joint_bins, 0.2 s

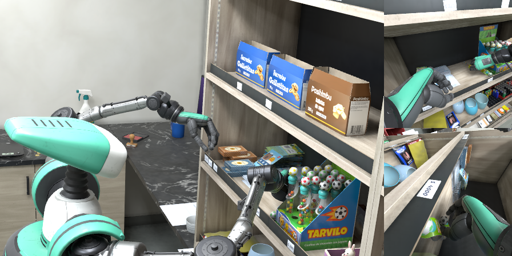R joints 102 35 -77 86 75 -51 -43, 654 -55 27, 78 -12 -61, 15 99 -1, 18, tips 16 24 125, 15 70 125, 6 43 74, -10 40 66, -21 39 60. L joints -8 109 44 112 118 -46 38, 472 196 124, 20 -56 -81, -95 10 -30, 5, tips 15 -37 125, 21 -57 125, 4 -57 125, -13 -57 122, -28 -60 109. Torso joints 294. Base. Camera -201 -1465 745, 33 89 -30, 94 -33 5

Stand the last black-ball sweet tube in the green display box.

127 130 125 129 128 132 129 48 128 128 128 128 128 128 128 128 128 128 128 128 128 128 128 127 128 127 128 127 129 128 14 128 128 128 128 128 128 128 128 128 128 128 128 128 128 128 129 128 128 128
